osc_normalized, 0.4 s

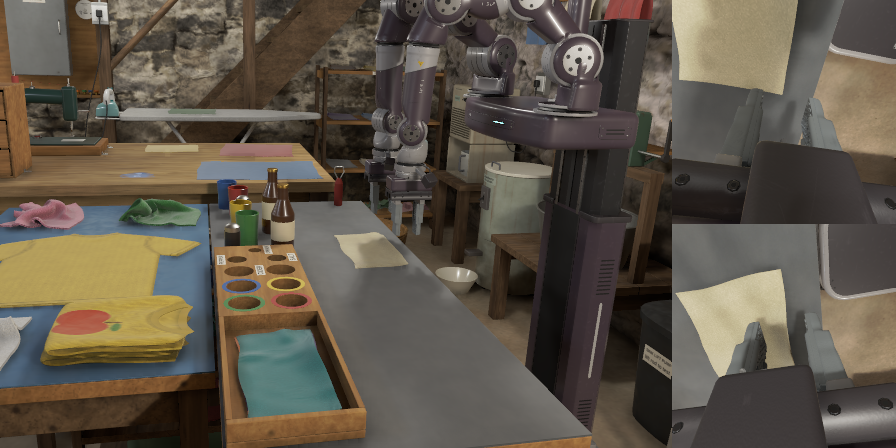R 366 -100 81, 0 0 -100, -100 -1 0, 37. L 365 90 81, 0 1 -100, -100 0 0, 37. Base. Camera 814 1395 486, -20 -94 -28, -98 20 3

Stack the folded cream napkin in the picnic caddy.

[-0.004, 0.000, -0.098, 0.000, 0.000, 0.000, 0.21, -0.005, 0.001, -0.099, 0.000, 0.000, 0.000, 0.21, 0.000, 0.004, 0.000]
